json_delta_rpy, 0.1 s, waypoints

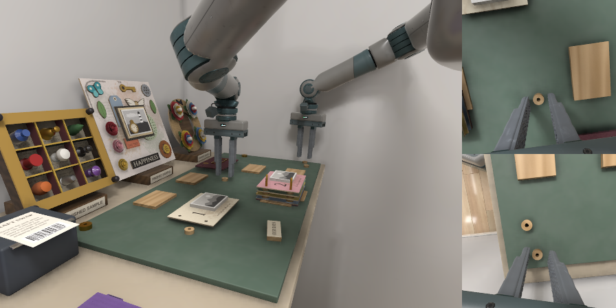R 623 -513 49, 0 0 -100, 99 17 0, 32. L 667 -113 40, 0 0 -100, 91 42 0, 32. Base. Camera 37 490 295, 69 -69 -22, -70 -71 3

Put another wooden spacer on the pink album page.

{"right": {"position": {"x": 0.1, "y": -0.1, "z": -0.1}, "grip": 0.24}, "left": {"position": {"x": -0.1, "y": 0.3, "z": -13.4}, "rotation": {"roll": 0.2, "pitch": 0.0, "yaw": -0.3}}, "base": {"forward": -0.2, "left": 0.1, "turn_left": 0.0}}
